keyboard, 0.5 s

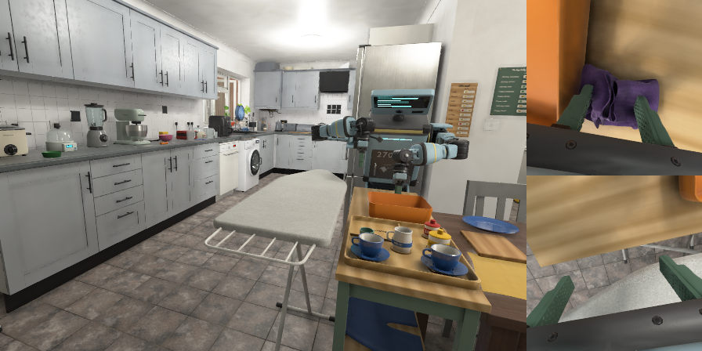R 532 224 1468, 1 100 0, -35 0 -94, 110. L 670 369 1310, -8 98 -19, 34 21 92, 54. Base. Camera 1207, 1 20 98, 100 -3 0

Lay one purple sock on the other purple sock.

L> f2 w10 x20
